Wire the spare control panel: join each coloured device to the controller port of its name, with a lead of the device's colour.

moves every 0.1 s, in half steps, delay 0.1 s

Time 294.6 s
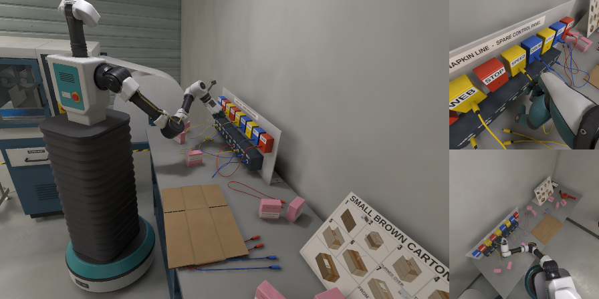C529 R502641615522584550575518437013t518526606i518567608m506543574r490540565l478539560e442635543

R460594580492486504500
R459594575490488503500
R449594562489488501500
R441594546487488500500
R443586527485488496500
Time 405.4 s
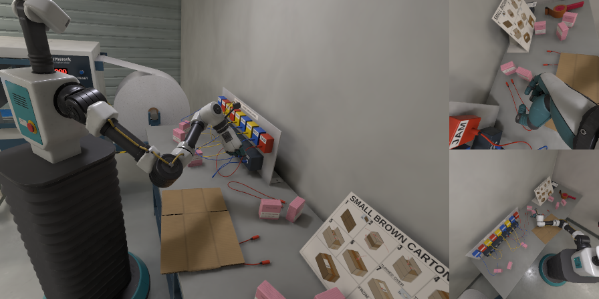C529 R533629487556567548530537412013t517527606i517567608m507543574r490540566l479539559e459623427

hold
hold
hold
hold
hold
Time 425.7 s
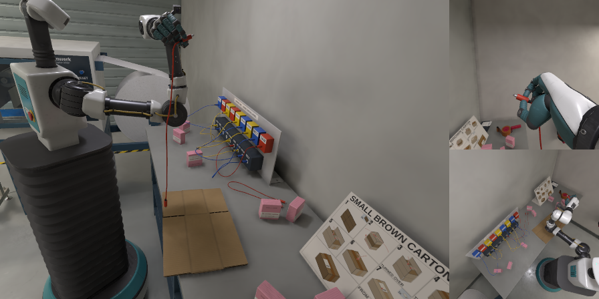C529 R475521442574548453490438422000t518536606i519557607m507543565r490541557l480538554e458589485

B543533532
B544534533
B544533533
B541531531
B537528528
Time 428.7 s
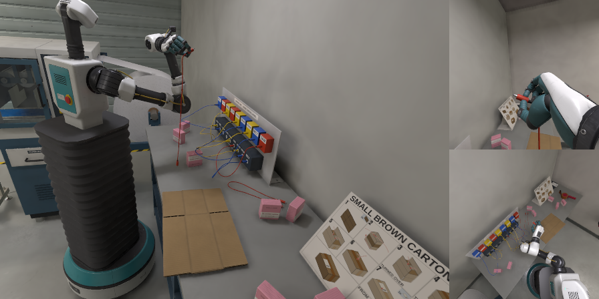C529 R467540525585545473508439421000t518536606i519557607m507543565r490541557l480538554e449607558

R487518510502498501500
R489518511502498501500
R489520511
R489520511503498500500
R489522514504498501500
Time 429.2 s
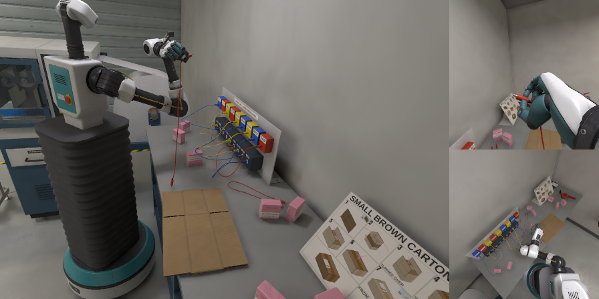C529 R465546527585546475509440420000t518536606i519557607m507543565r490541557l480538554e445613560

R489524517504498501500
R490528523504498501500
R489536530506496502500
R489548540509496505500
R488560551511494506500
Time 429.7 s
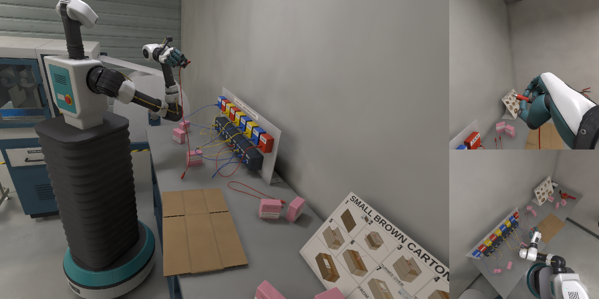C529 R463554532586547479512443418000t518536606i519557607m507543565r490541557l480538554e437621563

R489570565513494505500
R494576576517494508500
R499578583518494509500
R505576585519492508500
R514576582518492506500
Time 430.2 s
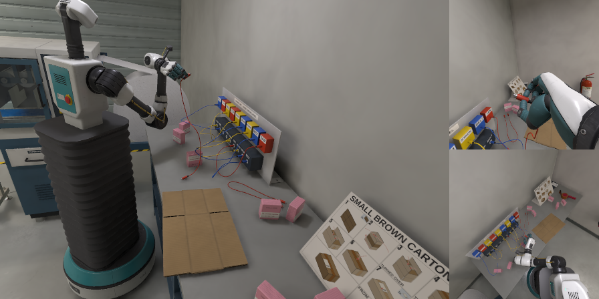C529 R462573550583554490519455413000t518536606i519557607m507543565r490541557l480538554e414636568

R523574581518492506500
R532576579519490508500
R536576577519490508500
R536578574521490509500
R534578573521490509500
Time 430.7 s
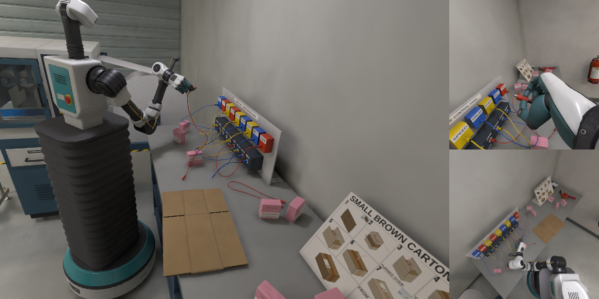C529 R469594571580560505528471408000t518536606i519557607m507543565r490541557l480538554e402644565

R533582572523488510500
R531582570523490513500
R528584568526490515500
R525584568526492518500
R521586570531492522500
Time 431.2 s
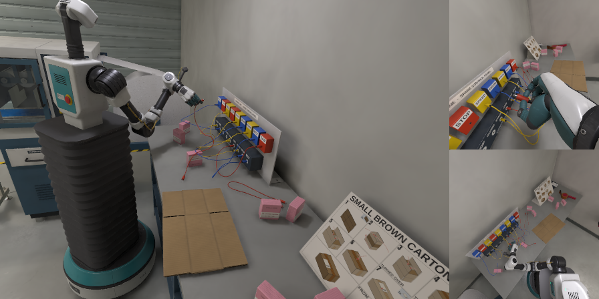C529 R478616590573565524537492407000t518536606i519557607m507543565r490541557l480538554e400646562

R514584572536494526500
R509584573539494531500
R505584568541496535500
R510588556540498539500
R521592542538498540500
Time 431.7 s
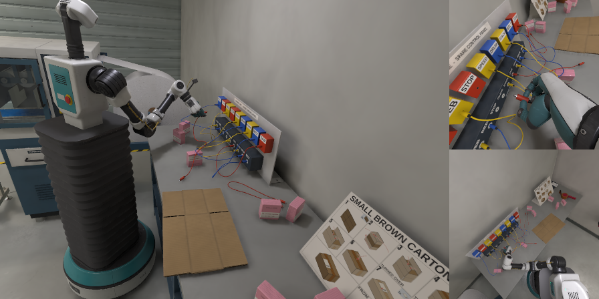C529 R481639610555569548538530413000t518536606i519557607m507543565r490541557l480538554e402646561

R541590532533498536500
R558584530531498535500
R570578534530496533500
R572574538528496532500
R556566542531494529500
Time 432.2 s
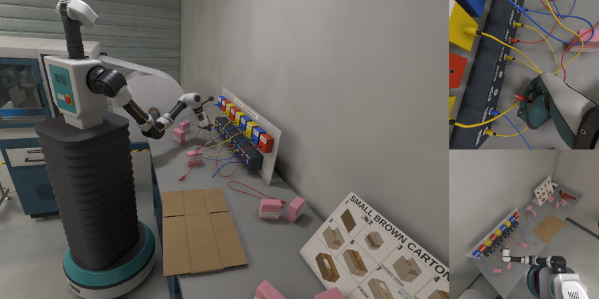C529 R492663621532566568524564427000t518536606i519557607m507543565r490541557l480538554e417644554

R535556540531492525500
R513540533528492519500
R499524524522494514500
R495510513512496507500
hold
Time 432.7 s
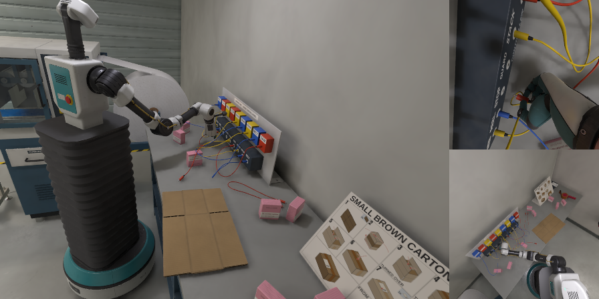C529 R500677631515553584511583446000t518536606i519557607m507543565r490541557l480538554e427638552

hold
hold
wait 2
R500496497
hold
hold
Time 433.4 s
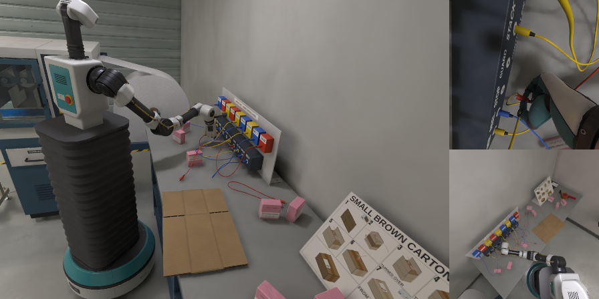C529 R499677631514551585511584447000t518536606i519557607m507543565r490541557l480538554e427638552

hold
hold
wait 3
R487496497501496498500
R475496496501492498500
R478498496
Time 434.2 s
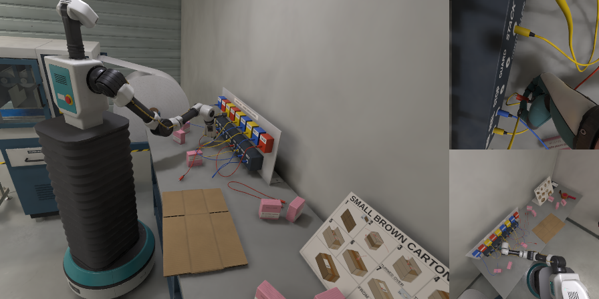C529 R498677631513551585512584448000t518536606i519557607m507543565r490541557l480538554e427639552

hold
hold
hold
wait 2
R498494499502500501500
hold
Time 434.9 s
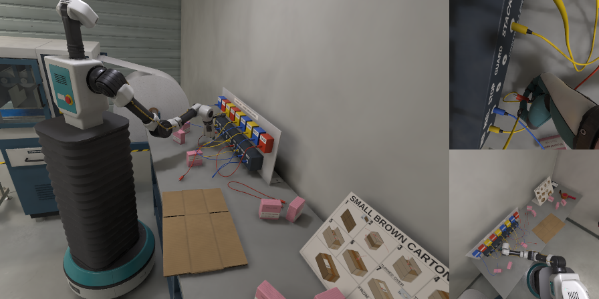C529 R497677631511551585513585448000t518536606i519557607m507543565r490541557l480538554e426640550

hold
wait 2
R496496499
R496496499500502500500
hold
hold
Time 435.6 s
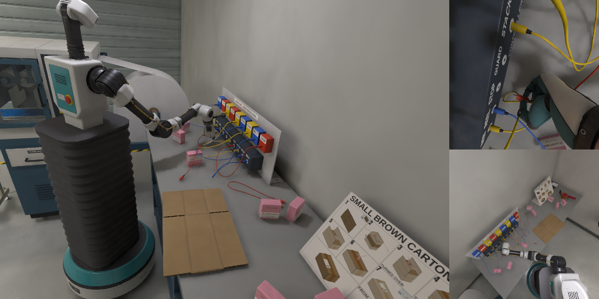C529 R497677631512550586512585449000t518536606i519557607m507543565r490541557l480538554e426640550

R507496501
R517496501
R524496501
R522498502
R522496502500502500500
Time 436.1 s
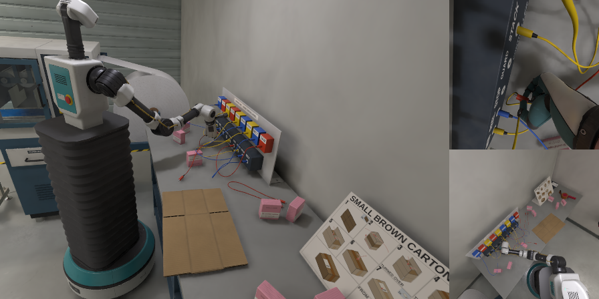C529 R501677631512550586512585449000t518536606i519557607m507543565r490541557l480538554e428638551

R520496503
R516496502
R510496503
R508496503
R508496503
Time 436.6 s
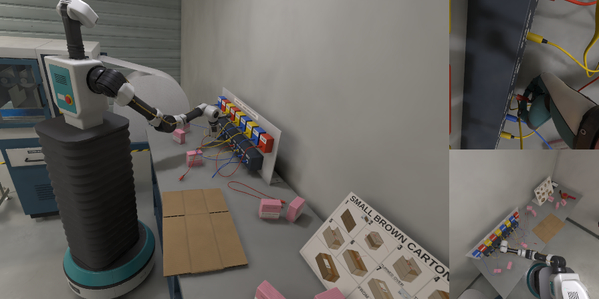C529 R505677632512550586511585449000t518536606i519557607m507543565r490541557l480538554e431634554

R506494502
R507490501
R509490502
R513488503
R515488504
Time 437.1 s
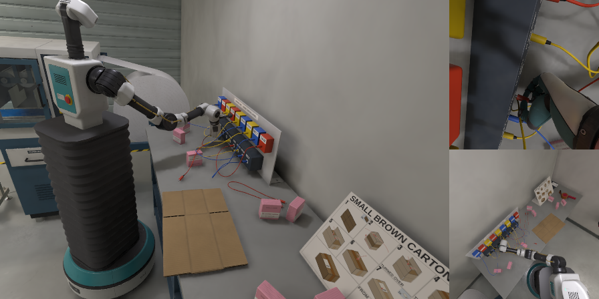C529 R507677632512550585511585448000t517536605i519557607m507543565r490541557l480538554e432632556

R516490505500500497500
R518490506
R519490508
R518488506
hold
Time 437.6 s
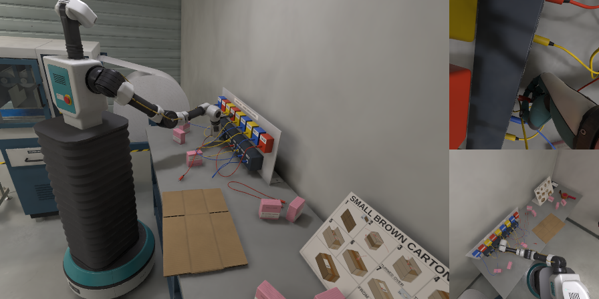C529 R508677633512551585511585448000t514537605i518557607m507543565r490541557l480538554e433629558

hold
hold
R518486506
R521486506
hold
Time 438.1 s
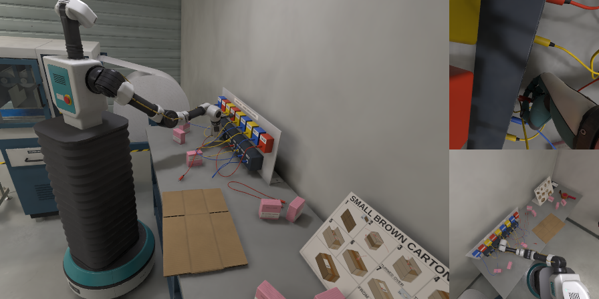C529 R509677633512551585511585448000t513537605i518557607m507543565r490541557l480538554e434629558

hold
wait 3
R508488503
R499488502
R496488499
R491488498
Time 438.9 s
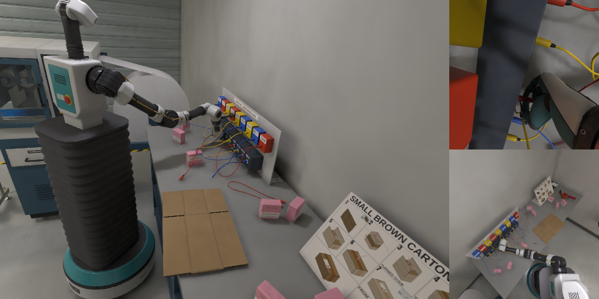C529 R509677633513551585511585448000t514537605i518557608m507543565r490541557l480538554e434629558

hold
hold
hold
hold
hold
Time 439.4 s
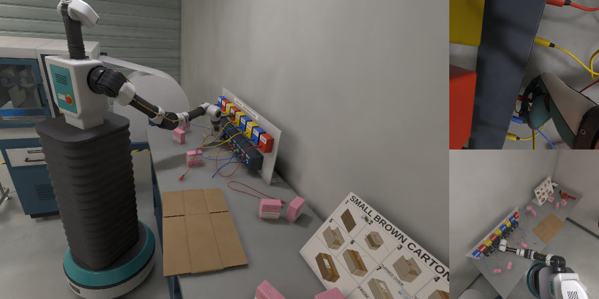C529 R509677633512551585511585448000t516537605i518557608m507543565r490541557l480538554e433631557

hold
hold
hold
hold
hold
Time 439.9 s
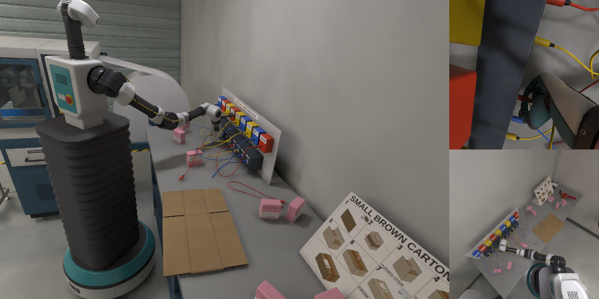C529 R509677633512551585511585448000t516537605i518558608m507543565r490541557l480538554e433631557

Rt505523483i506476482
R497492500t502511494i502488494l500500501
Rt500499500i500499500l500500501
R497490498500500497500t500497500i500502500l501500500
R495474483489504489500t500495500i500504499l501500500
R487454467476508479500t500490501i499508498m500500503r500500502l500500501
R456438458471510472500t501492502i500507498m500500506r500499504l500500502
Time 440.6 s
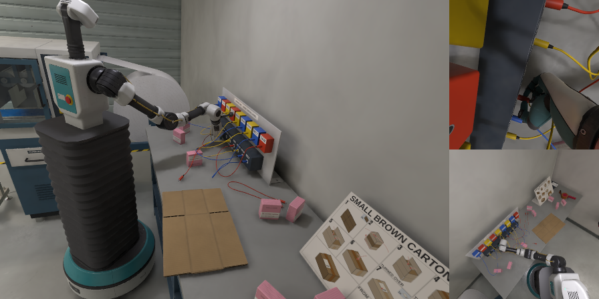C529 R509675631514552584514583446004t516534605i518562609m507543565r490541557l479538554e432632556

R423432452469510471500t501496501i499504500m500500506l500501504
R401428451469508471500t501499500m499500506r500500506
R395422449469508471500i500499500r500501504l500501503
R406416454468506470500m500500503r500501503
R423412462466502466500r500500502
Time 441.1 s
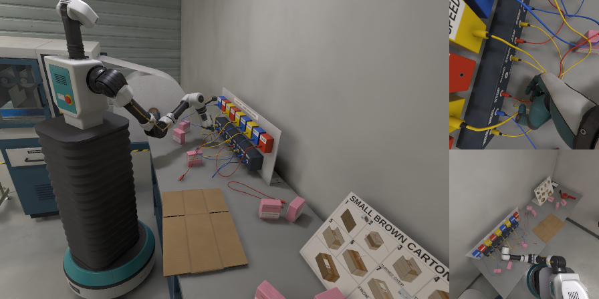C529 R492658619535565567528561426013t517527606i517568608m506543573r491540564l479539559e417644554

R445404470461492462500
R464404472460480461500
R496422476468460470500
R526450483478438480500
R545474487486428489500
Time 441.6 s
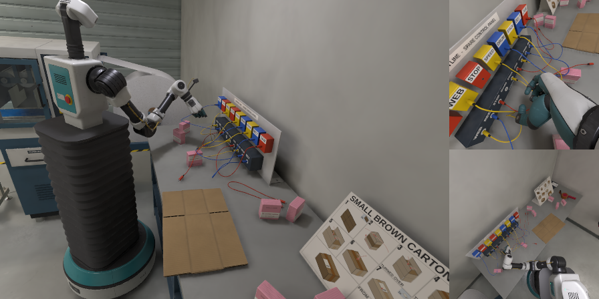C529 R481636612548570553552526419013t517527606i517567608m507543574r491540566l479539559e403646561

R549486493491430495500
R542492495494434498500
R535494497496438499500
R529496495494440501500
R526498493493442502500
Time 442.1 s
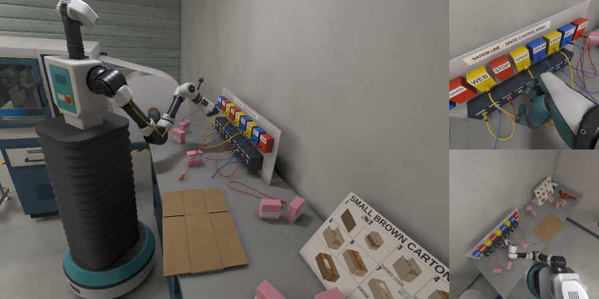C529 R492633610515573567591517461013t517527606i517567608m507543574r491540566l479539559e424646539

R524500489492442504500
R524502486493444505500
R522500479496444505500
R518500474498444506500
R514500465498446506500
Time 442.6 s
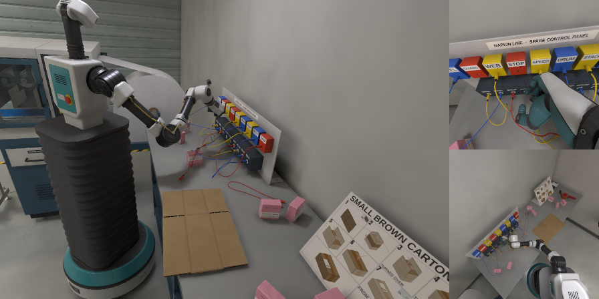C529 R498634607479577561598519509013t517527606i517567608m507543574r491540566l479539559e444632515

R512502459499448507500
R507504452501448506500
R502506446501446506500
R498508440502448504500
R494512437505450504500
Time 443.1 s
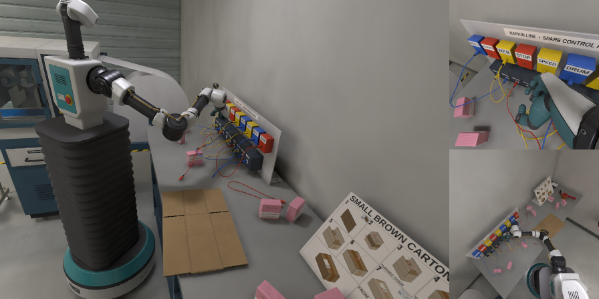C529 R499635596451576543582523553013t517527606i517567608m507543574r491540566l479539559e455612498

R487514432506450502500
R482516425506450502500
R477520419507450501500
R472524412509450502500
R467526406510448500500
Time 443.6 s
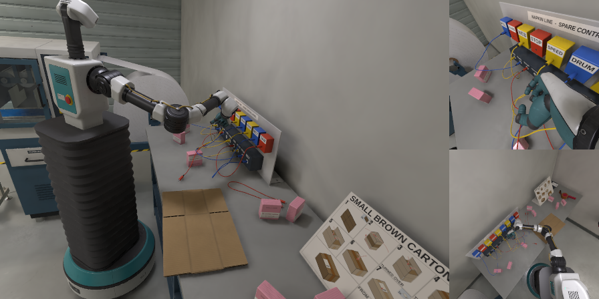C529 R496640577435573521551521583013t517527606i517567608m507543574r491540566l479539559e457599490

R462530402512446501500
R457536395512444501500
R452542389513444500500
R448550388511444499500
R444558387511444499500
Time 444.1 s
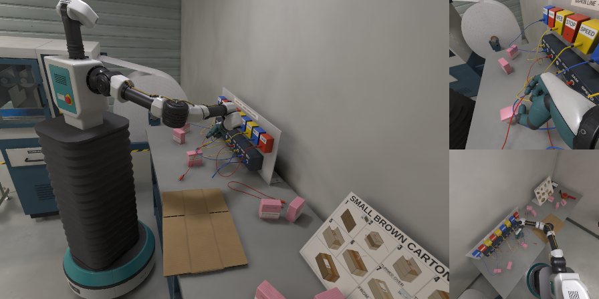C529 R487649550431572497508512599013t517527606i517567608m507543574r491540566l479539559e457591485

R439566393512446497500
R437572399514448495500
R433576404512446494500
R430578407513444493500
R435572421515438487500
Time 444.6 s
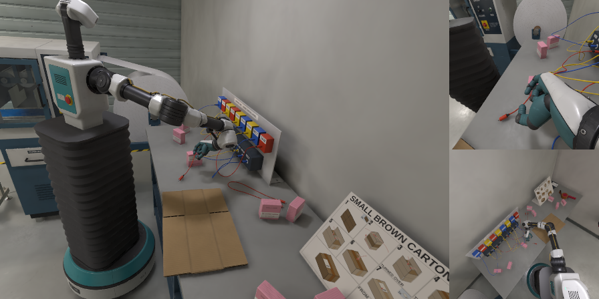C529 R474667523440576475462501592013t517527606i517567608m507543574r491540566l479539559e455590482

R440566440518432484500
R458548469518434481500
R474530495518440481500
R489514511516454482500
R495508516514466485500
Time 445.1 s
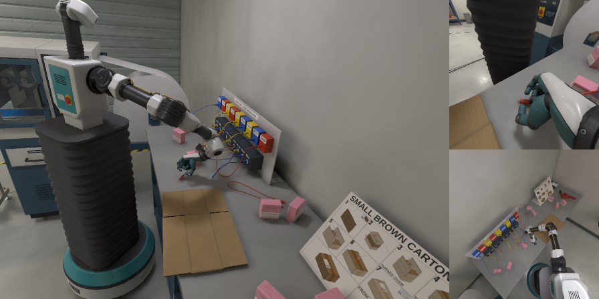C529 R463683510470587461419498559013t517527606i517567608m507543574r491540566l479539559e454589480

R496502512509480492500
hold
hold
R499496502500500500500
hold
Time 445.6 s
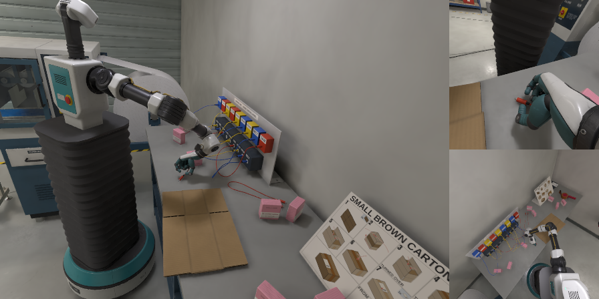C529 R463685512482591464410500544013t517527606i517567608m507543574r491540566l479539559e455588480

R497496500
R496498499498498499500
R496510502498490499500
R493520505500484500500
R491526508500480500500
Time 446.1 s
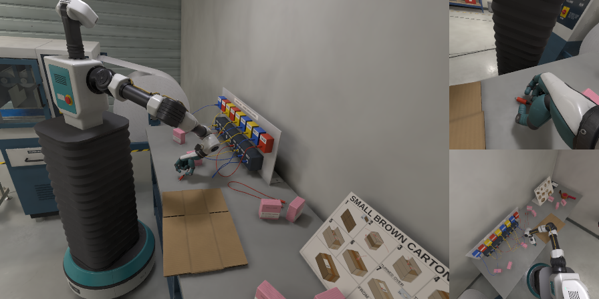C529 R463686512483591463409500542013t517527606i517567608m507543574r491540566l479539559e453592479

R491524508500482500500
R491522508
R491520505
R492518504498500499500
R493514502
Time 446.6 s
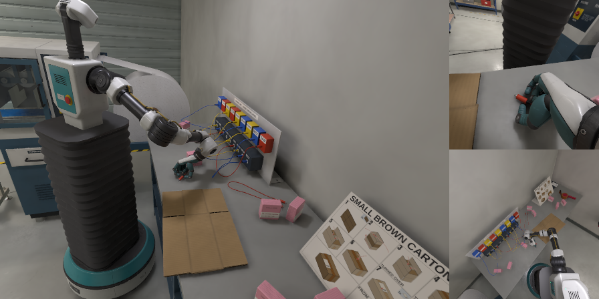C529 R461693514487591461405500531013t517527606i517567608m507543574r491540566l479539559e446611477

R496508502
R496502502
R496500502
hold
hold
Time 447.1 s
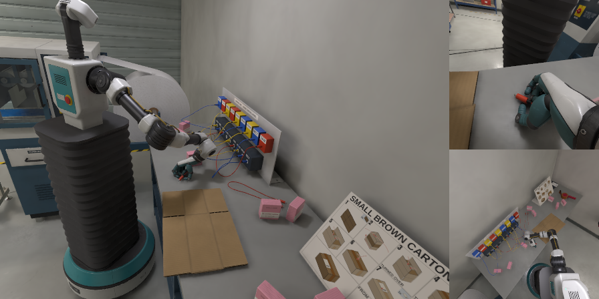C529 R461695514488591461405500531013t518527606i517567607m507543574r491540566l479539559e444614478

Rt500505500i500496500
hold
Ri501496500
Ri500496501
Ri500496501
Rt499502501i500496501
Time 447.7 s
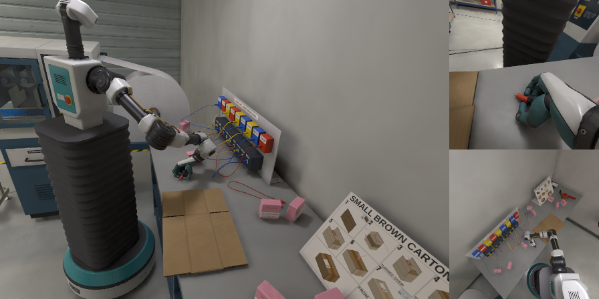C529 R460695514487591461405500531006t518531606i518562607m507543574r491540566l479539559e444614478

Rt500503500i501495500
Rt500503500i501495500
Rt500504500i501495500
Rt500508496i501492496m500500499r499500499l500500499
Rt502519489i504483488m500500497r499500497l500500498
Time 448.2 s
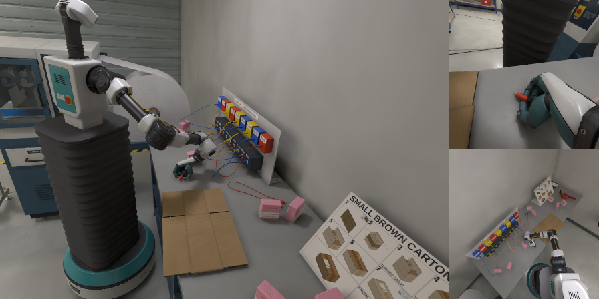C529 R460695514487591461405500531001t518534606i519556608m507543574r491540566l479539559e444614478

Rt503524484i505479483l501500497
Rt502517489i503485490m500500497r500500497
Rt502514492i503488493m500500497r500500497l501501497
Rt499502502i500498502m500500503r500500503l500500503
Rt499503502
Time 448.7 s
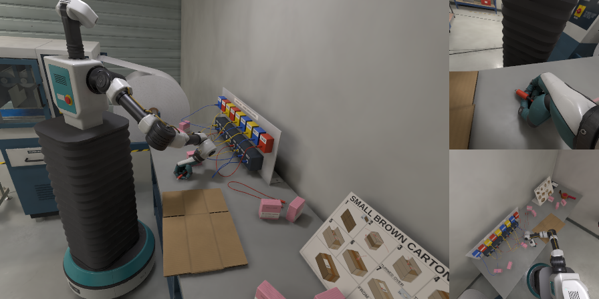C529 R460696514487591461405500531000t518540605i520551606m507543570r490540562l479539556e444615478

Ri500497500
Rt500504500
Rt500505500
R499498502
Rt500501499i501498499
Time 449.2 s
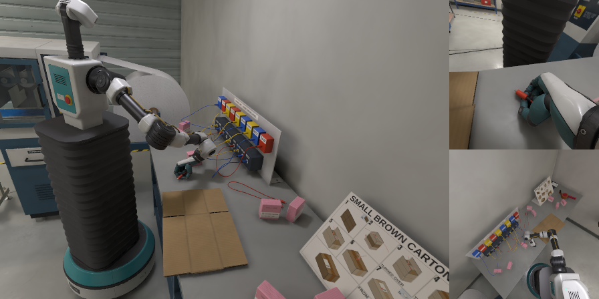C529 R460695514487591461405500531000t518541607i519551608m507543574r490540566l479539560e444614478

Rt501508495i502492495m500500499r500500498l500500498
Rt502514490i503486490m500500497r500500497
Rt503517488i504483487l501500497
Rt505526479i506477479m500500497r500500497
Rt505528476i506475476m500500497r500500497l501501497
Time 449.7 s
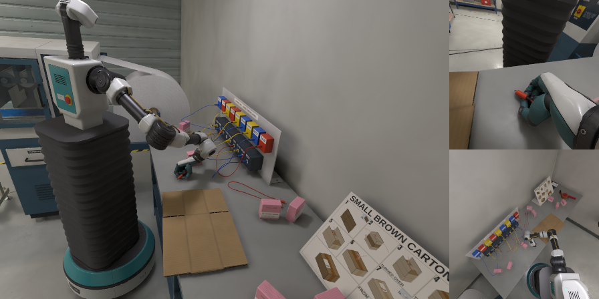C529 R460695514487591461405500531000t518541607i519551608m507543571r490540563l479539557e444614478

Rm500500497r500500497
Rm500500497r500500497l500500498
Rm500500497r500501497l500500498
Rm500500497l500501498
Rm500500497r500501498l500501498
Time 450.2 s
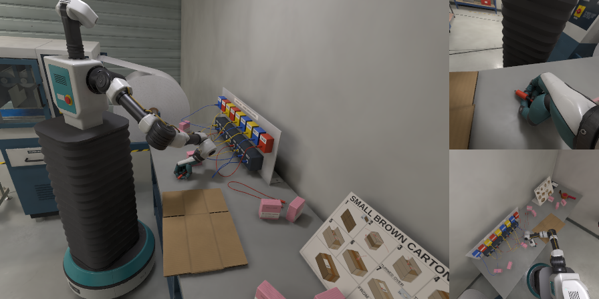C529 R460695514487591461405500531000t518542607i519551608m507543567r490540559l479540554e444614478

Ri506475477
Rt503519486i504483485m500500501r500500501l501499501
Rt500500496i500501496m499500506r500500504l500499502
Rt499487500i498514500m499500509r500499508l500499506
Rt499484502i498516501l500499505
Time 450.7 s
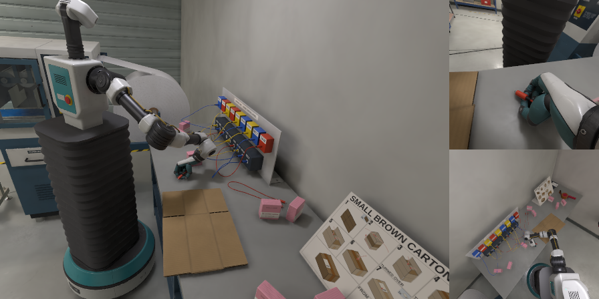C529 R460695514487591461405500531000t518542606i519551607m507543566r490541559l479540553e444614478

Rm500500504
Rt500492501r500500502l500500502
hold
Rt500497500
hold
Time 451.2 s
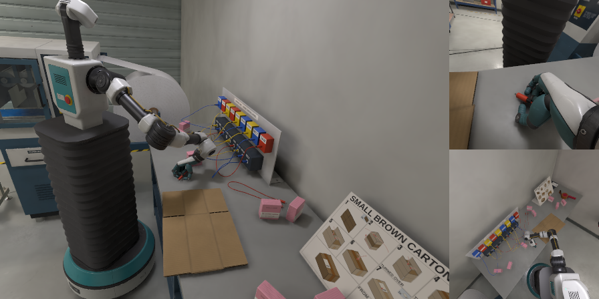C529 R460695514487591461405500531013t518527606i517567608m506543574r490540566l478539559e444614478

hold
R503486500t499499500
R507474498
R510468497t500501500
R508468499
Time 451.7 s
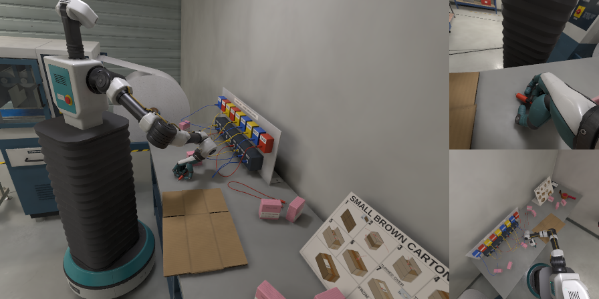C529 R461693514487591461405500531015t517525606i517567608m506543574r490540566l478539559e446611477

R508468499
R507468498
R504478498
hold
R499496502
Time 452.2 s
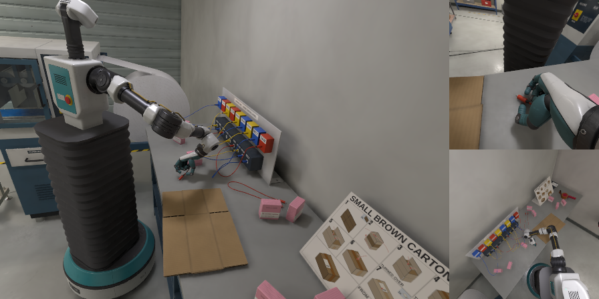C529 R464686513488591461405500531014t517526607i517567608m506543574r490540566l478539559e450600478

hold
hold
hold
R496488499496516505500
R495478496491534511500
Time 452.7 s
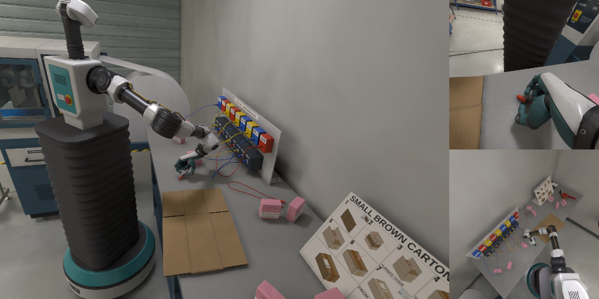C529 R464686513487591461405500532014t517526607i517567608m506543574r490540566l478539559e450601478

R502464497485552516500
R509454502481562518500
R524444509478568518500
R540438516476572517500
R556432536479572514500
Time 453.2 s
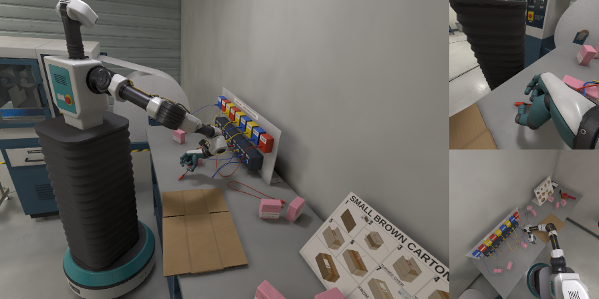C529 R466676514455581463433497574014t517526607i517567608m506543574r490540566l478539559e454592480

R561426555484568510500
R561426578487562507500
R554432590486556505500
R544442603486550502500
R535448608483546499500
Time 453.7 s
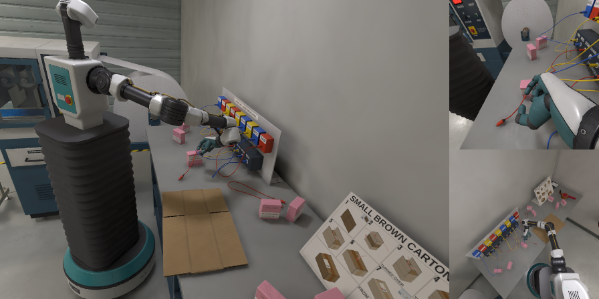C529 R481659532433573484483506598014t517526607i517567608m506543574r490540566l478539559e456589483

R528450613482544496500
R525450614484542495500
R522446614489542494500
R520440614495540493500
R512434601504532495500
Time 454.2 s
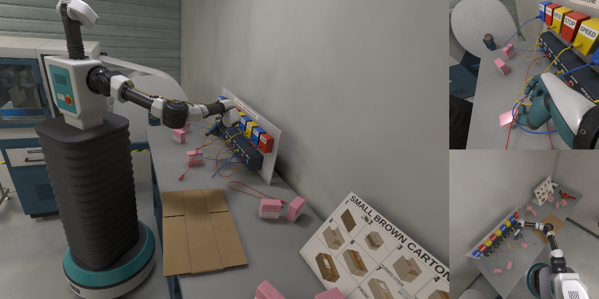C529 R489646561432573501521518596014t517526607i517567608m506543574r490540566l478539559e457593486

R503436584513520500500
R491460534522496502500
R483484486526478503500
R481500460523472503500
R481502462520476503500
